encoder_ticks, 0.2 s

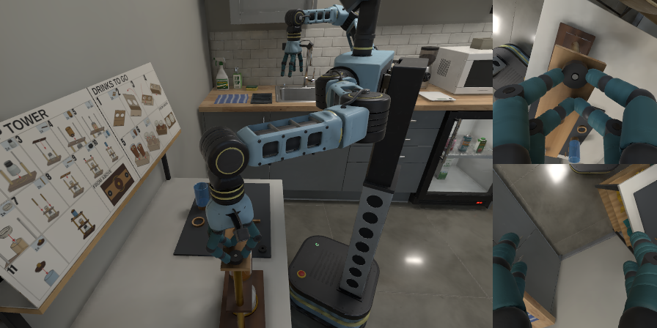R joints 149 43 -121 113 -48 89 147, 378 -160 478, 0 0 -100, 0 100 0, 112, tips 19 -66 131, 19 66 131, -19 66 131, -19 -66 131. L joints 82 125 -85 70 -85 90 -3, 91 740 312, 0 -1 -100, 62 78 -1, 20, tips 19 18 129, 19 -18 131, -19 -5 130, -19 4 130. Torso joints 782. Base. Camera -142 1022 719, 49 -71 -50, -84 -55 -3
3740,2541,670,3331,1499,3056,3722,112,19,-66,131,19,66,131,-19,66,131,-19,-66,131,2980,3472,1079,2850,1083,3075,2013,20,19,18,129,19,-18,131,-19,-5,130,-19,4,130,782,0,0,2048

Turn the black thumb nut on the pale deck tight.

3739,2542,669,3334,1497,3053,3723,112,19,-66,131,19,66,131,-19,66,131,-19,-66,131,2992,3478,1073,2858,1075,3078,1902,5,18,-11,114,19,26,99,-19,33,95,-19,-34,95,784,0,0,2048
